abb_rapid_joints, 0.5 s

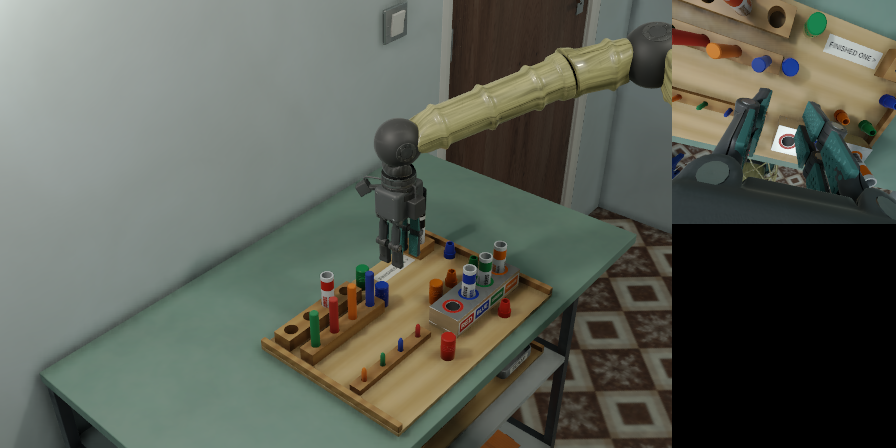R joints 107 30 67 91 106 77 -122, 805 -90 163, -2 -1 -100, -4 -100 1, 38. Torso joints 652. Camera 42 979 1105, 54 -63 -56, -77 -64 -3
MoveAbsJ [107.0,30.4,67.0,91.2,105.5,77.0,-121.6], vmax, fine, tool0;
g_MoveTo 38.4;
Set_torso [652.4];

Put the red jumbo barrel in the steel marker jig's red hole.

MoveAbsJ [102.2,17.9,68.6,71.7,106.9,77.7,-127.6], vmax, fine, tool0;
